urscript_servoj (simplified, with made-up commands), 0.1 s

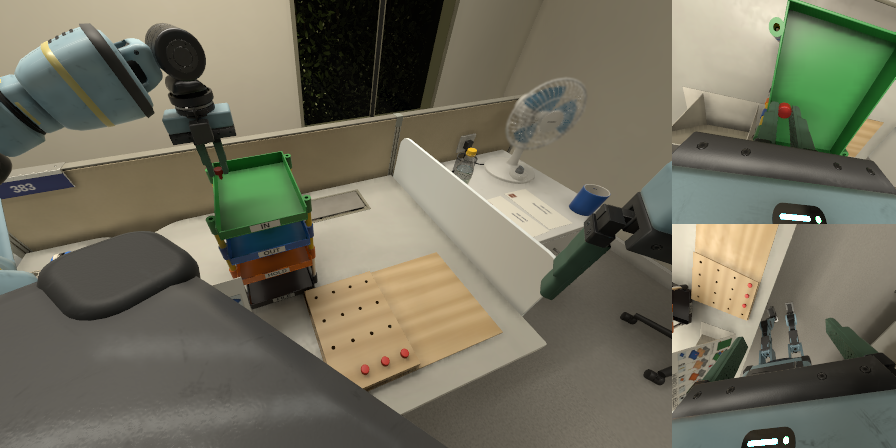R joints 113 29 -62 116 -69 114 -87, 347 -116 453, 0 0 -100, -1 -100 0, 110. L joints 142 81 -114 100 97 -101 -109, 397 509 363, 0 0 -100, 80 -61 0, 17. Torso joints 483. Base. Head 32 44. Camera 127 44 659, 61 38 -69, 53 -85 0
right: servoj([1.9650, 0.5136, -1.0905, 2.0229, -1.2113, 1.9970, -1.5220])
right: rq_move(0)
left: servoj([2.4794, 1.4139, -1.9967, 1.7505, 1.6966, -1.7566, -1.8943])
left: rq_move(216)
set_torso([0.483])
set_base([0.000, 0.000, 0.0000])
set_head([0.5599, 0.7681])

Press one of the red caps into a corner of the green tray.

left: servoj([2.4723, 1.3844, -2.0187, 1.5589, 1.6649, -1.7419, -2.0655])
left: rq_move(255)
set_base([0.000, 0.000, -0.0001])
